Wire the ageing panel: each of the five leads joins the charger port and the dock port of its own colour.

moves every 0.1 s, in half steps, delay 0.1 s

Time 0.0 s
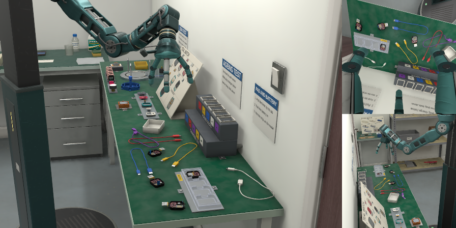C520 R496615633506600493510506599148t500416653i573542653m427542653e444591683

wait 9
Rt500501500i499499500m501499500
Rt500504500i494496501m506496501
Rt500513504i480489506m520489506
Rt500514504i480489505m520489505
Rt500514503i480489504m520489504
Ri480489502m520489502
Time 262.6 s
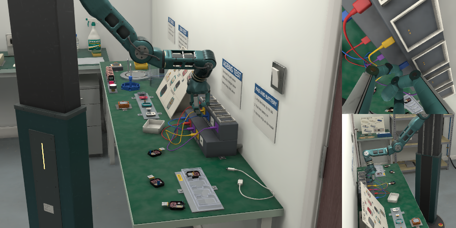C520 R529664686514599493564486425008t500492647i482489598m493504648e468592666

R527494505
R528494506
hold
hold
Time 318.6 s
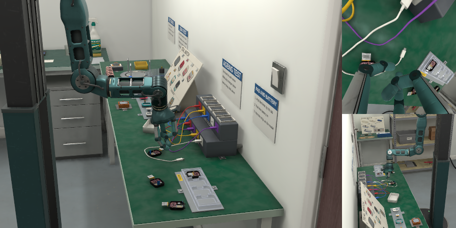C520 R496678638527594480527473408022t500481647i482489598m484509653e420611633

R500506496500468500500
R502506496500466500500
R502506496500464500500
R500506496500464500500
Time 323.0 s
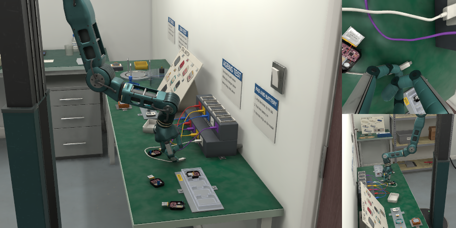C520 R503691635534594499575472440007t500494647i482489598m493504647e434609631

hold
hold
R500498504
R500492504
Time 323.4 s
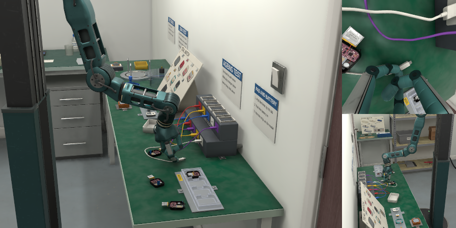C520 R503691635534594499575472440007t500493646i482489598m493504646e435609631

R500484500
R496476498
R492470499
R488466499
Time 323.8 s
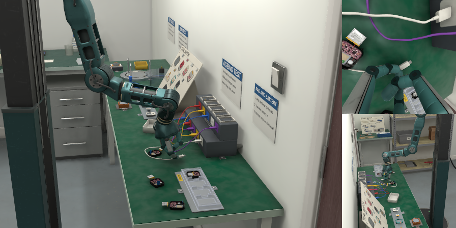C520 R502687635534594499575472440007t500493646i482489598m493504646e433610632

R486466497
R486472497
R490484499
hold
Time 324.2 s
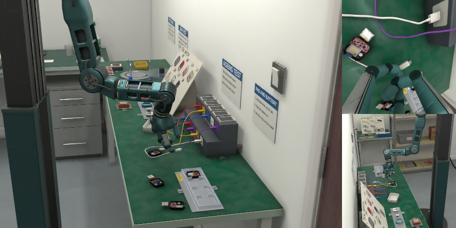C520 R499680634534594499575472440007t500493646i482489598m493504646e429610632

hold
hold
hold
R486484505500504500500
R469468512500508498500
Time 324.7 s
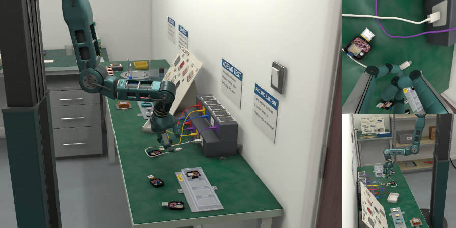C520 R499680634534594499575472439007t500493646i482489598m493504646e428611632

R453458519502510496500
R447450522502512496500
R448444526502514498500
R452442531502514498500
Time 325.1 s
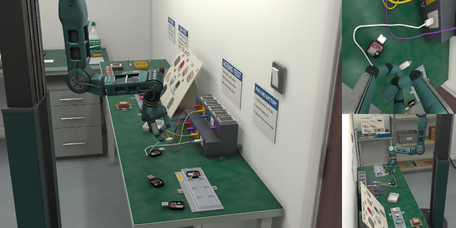C520 R489670638536593496569471433007t500493646i482489598m494504646e416611633

R456442537502514498500
R463442545504516496500
R469440550504514496500
R479440551506512498500
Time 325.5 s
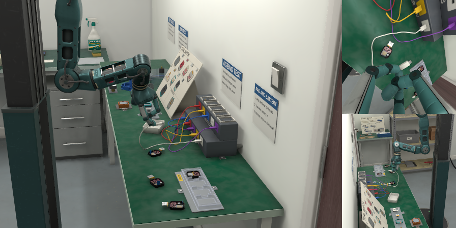C520 R480657647538592494560470426007t500493646i482489598m494504646e405611633

R498444554506512498500
R518452555508512497500
R543468549506508500500
R567486538504504502500
